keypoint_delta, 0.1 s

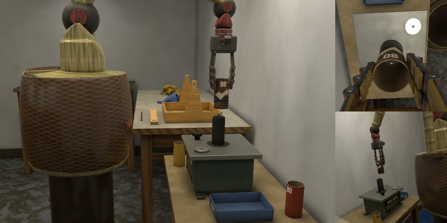R 207 155 1281, 0 100 1, -100 0 -6, 53. Base. Camera 574, 0 20 98, 100 0 0

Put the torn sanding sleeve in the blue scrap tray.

R511505444496500499505500500 B500500500
